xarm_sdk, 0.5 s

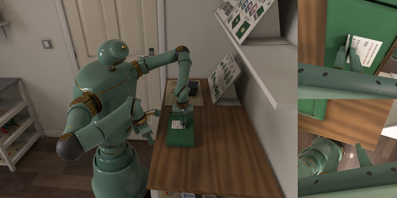R 401 -175 172, 20 20 -96, 72 -69 1, 40. L 472 113 85, 6 3 -100, -95 -29 -7, 12. Base. Camera 784 -841 845, -42 75 -51, 89 45 -7
right.set_servo_cartesian([400.8, -175.0, 172.1, 179.6, -16.7, 46.6])
right.set_gripper_position(309)
left.set_servo_cartesian([472.2, 112.7, 85.2, -176.2, 0.6, -72.9])
left.set_gripper_position(93)
base.move(0.0, 0.0, 0.0)

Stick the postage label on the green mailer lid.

right.set_servo_cartesian([400.8, -175.0, 172.1, 179.6, -16.7, 46.5])
left.set_servo_cartesian([477.2, 114.1, 90.7, -179.4, 0.2, -72.9])
left.set_gripper_position(420)
